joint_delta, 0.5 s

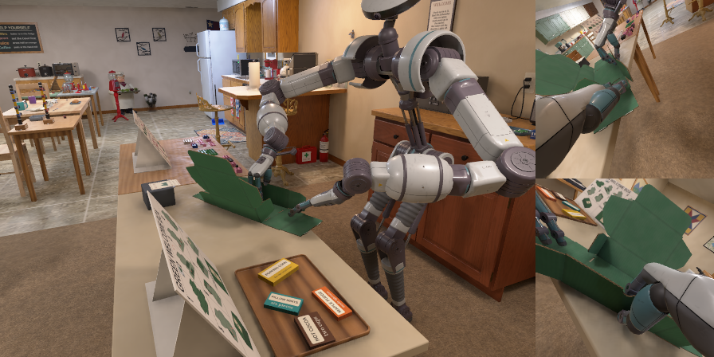R joints 91 44 -100 112 21 -47 69, 669 -42 22, 12 7 -99, 88 45 13, 0, tips 22 43 152, 34 60 154, 6 61 152. L joints 29 55 -21 112 74 -61 -38, 557 291 8, 0 0 -100, -47 88 0, 35, tips 72 -128 92, 38 -177 119, 6 -189 125. Torso joints 475. Base. Camera 1126 1207 586, -35 -87 -35, -93 38 -2

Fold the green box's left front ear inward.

R495498496490496507497500t503527490i495485493m501493497 L354554533632436574580501t499500500i500501501m500499499 B500500500
